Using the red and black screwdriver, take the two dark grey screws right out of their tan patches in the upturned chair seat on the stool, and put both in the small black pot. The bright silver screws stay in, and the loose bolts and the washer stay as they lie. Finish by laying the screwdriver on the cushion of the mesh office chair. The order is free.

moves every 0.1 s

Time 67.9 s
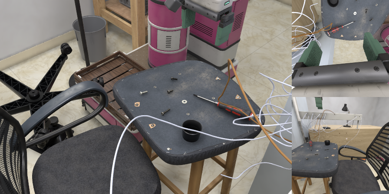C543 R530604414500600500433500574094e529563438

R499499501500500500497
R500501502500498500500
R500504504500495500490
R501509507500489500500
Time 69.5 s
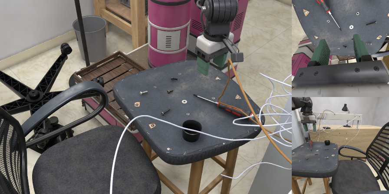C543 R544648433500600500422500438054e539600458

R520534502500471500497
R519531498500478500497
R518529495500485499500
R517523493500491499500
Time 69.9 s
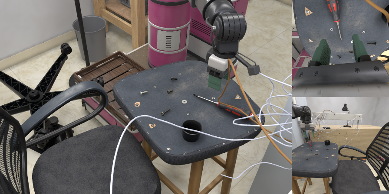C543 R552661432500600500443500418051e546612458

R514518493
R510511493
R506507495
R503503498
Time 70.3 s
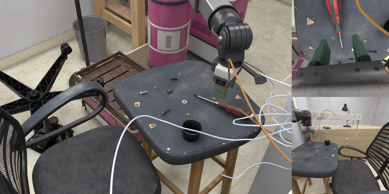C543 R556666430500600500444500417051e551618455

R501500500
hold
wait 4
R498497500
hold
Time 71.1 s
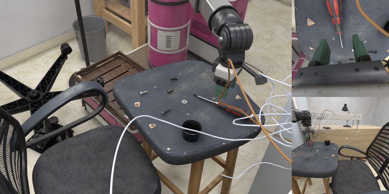C543 R556666430500600500444500417051e551618455

hold
R500499501
hold
hold
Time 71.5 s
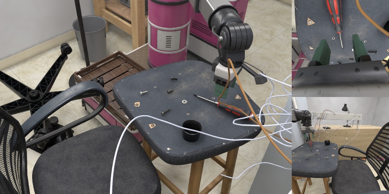C543 R556666430500600500444500417051e551618455

R501500499
R504502497
R509506494500501500500
R514511490
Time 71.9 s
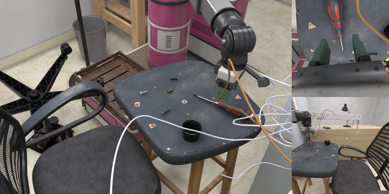C543 R559668428500600500443500418051e553619454

R519515487500502500500
R522517485500502500500
R523518486500502500500
R521517486500502500500
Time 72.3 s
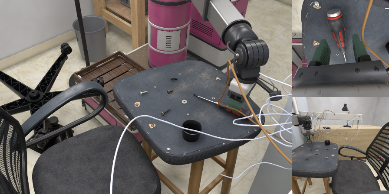C543 R568676423500600500441500419051e560625448

R517516488
R514516490
R510515494
R506512496
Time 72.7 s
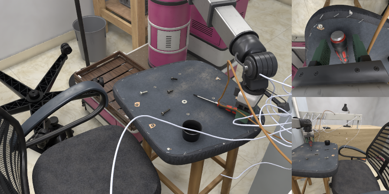C543 R573682419500600500441500420051e566632443

R503509497
R502506498
R501503499
hold
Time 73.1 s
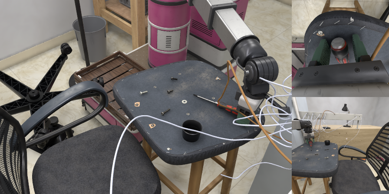C543 R574685418500600500441500420051e567634442

R499499500500501500460
R499499500500501500460
R499499500500500500460
R499498500500500500468
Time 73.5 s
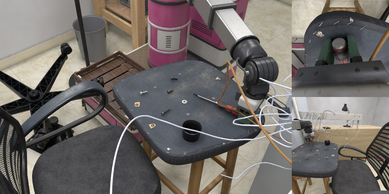C543 R574685418500600500440500420032e567635442

hold
hold
hold
R500498501
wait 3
R499492500498500497500
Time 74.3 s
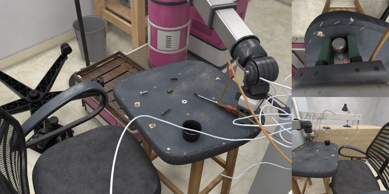C543 R574685418500600500440500420032e567635442

R498484501496500494500
R496470502492500490500
R495458503489500486500
R493449506487500483500
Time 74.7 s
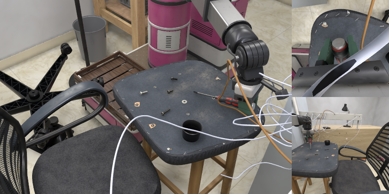C543 R573672419516598488440500420032e561626448

R490448508485500481500
R486450510484500479500
R483454513484500478500
R480458516484500478500
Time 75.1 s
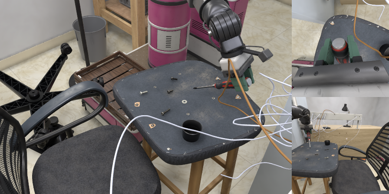C543 R567653423543585468440500420032e545614462

R477461518483500478500
R474465519483500478500
R471468521483500478500
R469472523483500478500
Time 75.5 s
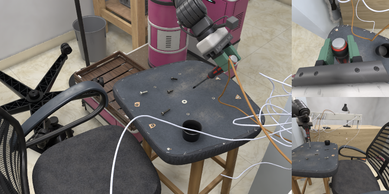C543 R557640431565558451440500420032e526612478

R467475525483500477500
R466479526483500477500
R464483527483500478500
R463490528484500478500
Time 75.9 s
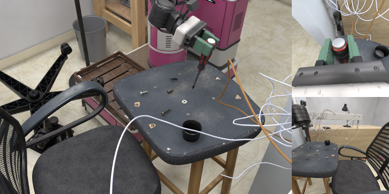C543 R543632442578523442440499420032e509620494

R463496528484500478500
R465501526484500479500
R469504523486500481500
R477504517490500486500
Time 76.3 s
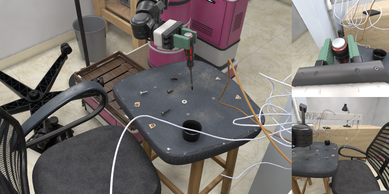C543 R529634452579488440440500420032e497635505

R485503511493500491500
R493501505
hold
hold
hold
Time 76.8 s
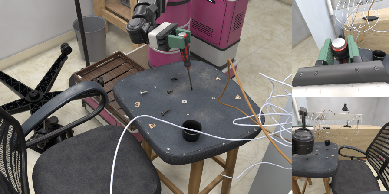C543 R527634454579482441440500420032e494640507

hold
R500499500
R500500500
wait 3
R500501500500500499508
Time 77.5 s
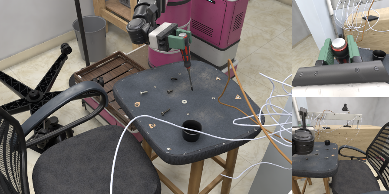C543 R527635454579482441440500420032e494640507

R500503500
R499507500
R499509500501500501500
R500509500503500504500
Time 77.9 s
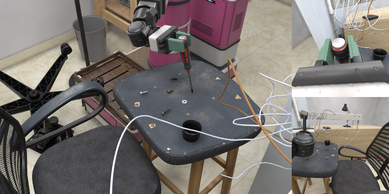C543 R527638453579481441440500420032e494642507

R501507500506500508500
R501506499509500513500
R501506498511500516500
R501506498512500517500
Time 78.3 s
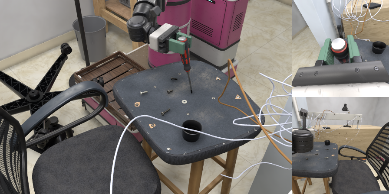C543 R527640453580499440440500420032e494637507

R501505498513500517500
R501505498513500517500
R501504498512500517500
R502504498512500517508
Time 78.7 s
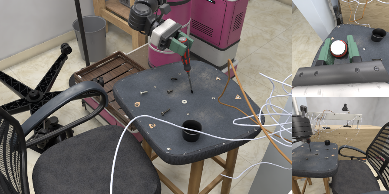C543 R528642453577528443440501420030e496627505

R502504498512500517500
R502504498512500517500
R502503498512500516508
R503504497512500516500
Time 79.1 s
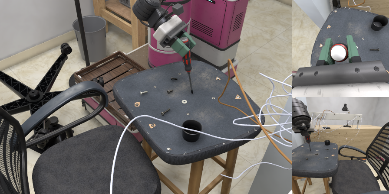C543 R529643452569551449440500420029e500618501

R503505497512500517500
R504507497512500517500
R504509497512500516500
R503510497510500514500
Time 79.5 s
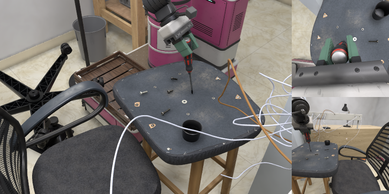C543 R530644451554574460440500420029e507610495

R502510497507500510510
R501510498504500506507
hold
hold
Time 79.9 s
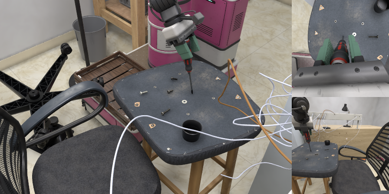C543 R531646450547581465440500420036e510609493

hold
hold
R502503498500500501500
R504504497502499503500
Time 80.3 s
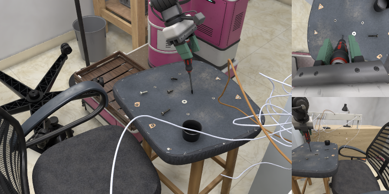C543 R531646450545583466440500420036e510608492

R505505496506499507500
R506506496508500510500
R506506496509500512500
R504507496510500513500
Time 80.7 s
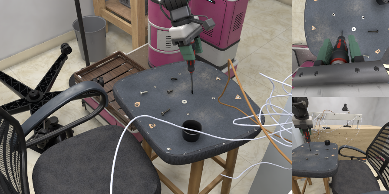C543 R532647450533591474440500420036e517605487

R503507497511500514500
R502507499511500514500
R501507500510499513500
R500507500509500512500
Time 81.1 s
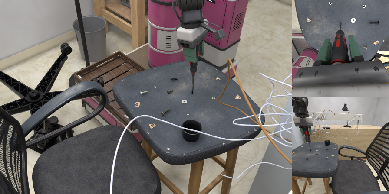C543 R533648449512599490440500420036e525603479

R500507500507500509500
R500506500505500506464
R500506500503499503500
R500506500
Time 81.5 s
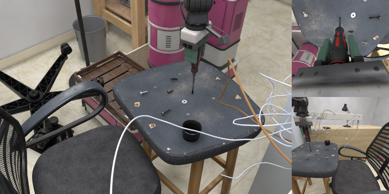C543 R533648449504600497440500420030e529603475

hold
hold
hold
R500500501500509499500
R500493501501520499500
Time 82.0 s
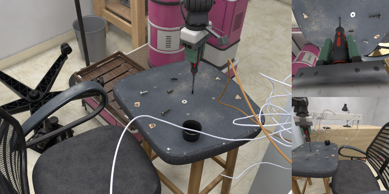C543 R533648449504600497434500425030e529603475

R497483500501534499500
R493476498502544498500
R484480496502552498500
R476490494503557498500
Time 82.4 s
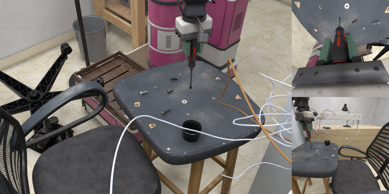C543 R529641448504600497402503478030e527597474

R470496492503560499500
R469498492503561499500
R469498492502561500500
R469498492502561500500
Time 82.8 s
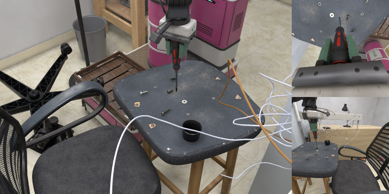C543 R518641445503600498414504550030e517596471

R469498492502561500500
R469499492502561500500
R469499492502560500500
R469499491501560500500
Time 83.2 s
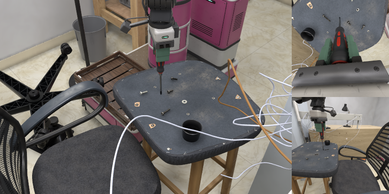C543 R505641441502600499491501600030e507596466

R469498491501561500500
R469498492501561501500
R469498492501561501500
R471499492501561501500
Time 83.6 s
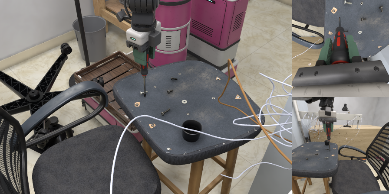C543 R492641437501600500569500572030e497596462

R477502494501561500500
R485505497500559500500
R493506499500548501500
R497504500500535501500
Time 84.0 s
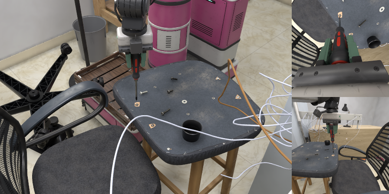C543 R487643435500600500600500507030e491598460

R500502500500519500500
hold
hold
R499498501500500500500
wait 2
R499498500
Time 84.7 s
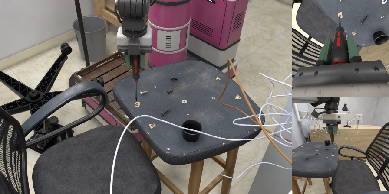C543 R487644435500600500600500496030e491598460

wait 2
R498498501
hold
R499498500
hold
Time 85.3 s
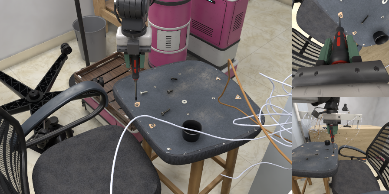C543 R487643436500600500600500496030e491598460

hold
R500502500
R501506500
R501508500
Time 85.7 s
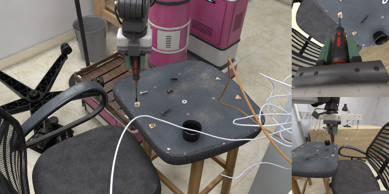C543 R487645435500600500600500496030e491599460

R500507500
R500506500
R500504500
hold
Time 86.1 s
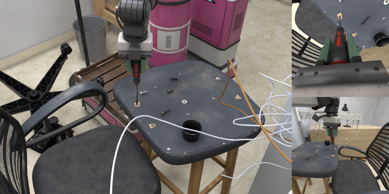C543 R487648435500600500600500496030e492602460

R499501500
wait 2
R499503501
R499506501
R499508500
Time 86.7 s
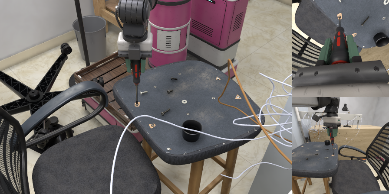C543 R487648435500600500600500496030e491602460

R500510500500498500500
R499511500500486500500
R499511501500473500500
R499511500500466500500
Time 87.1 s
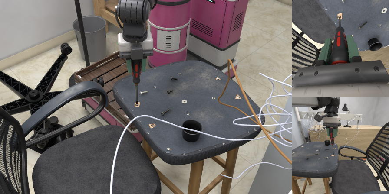C543 R487648435500600500598500519030e491602460

R499511500500464500500
R499511500500463500500
R499511500500462500500
R499511500500462500500
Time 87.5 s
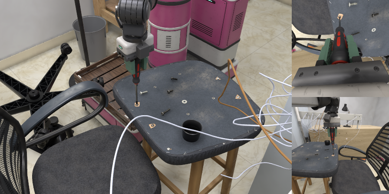C543 R487648435500600501578500562030e491602460

R499511500499461500500
R498511500499461499500
R498511500499461500500
R499511499500461500500
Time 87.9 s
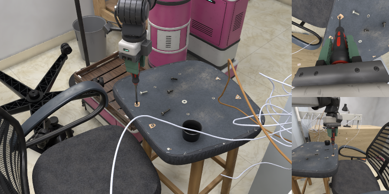C543 R487647436500600500538500592030e491602460

R499511499499464500500
R499511499499477500500
R499511499499490500500
hold
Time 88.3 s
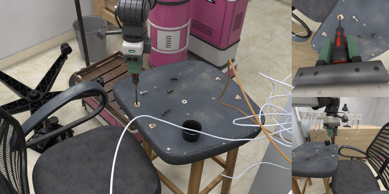C543 R487647436500600501513499599030e491602460

hold
hold
R499510499499475500500
R499509499499451499500
R499507498499439499500
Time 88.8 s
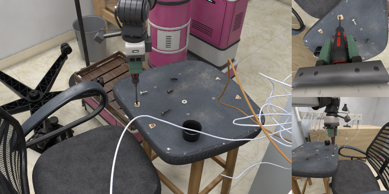C543 R487647436500600501482499598030e491602460

R499506498499438499500
R500506498499437499500
R500506498499437499500
R500506498499437499500
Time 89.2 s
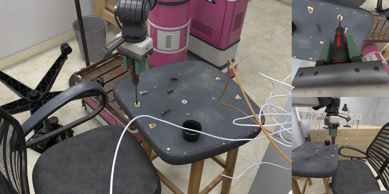C543 R487647435499600501415498552030e491602459

R500506498499437498500
R500506498499437498500
R501506498499436498500
R502506499499434498500
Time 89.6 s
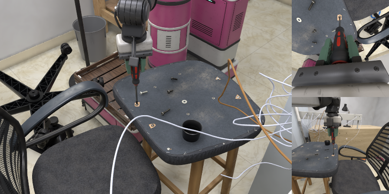C543 R486647435499600502402499480030e491602458

R502506499499434498500
R502506500499434498500
R502506500499434498500
R502506500499435498500
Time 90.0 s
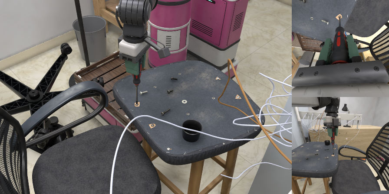C543 R487647435498600501465500406030e492602459

R501506500500436498500
R501506500500437498500
R501506501500437498500
R501506501500437498500
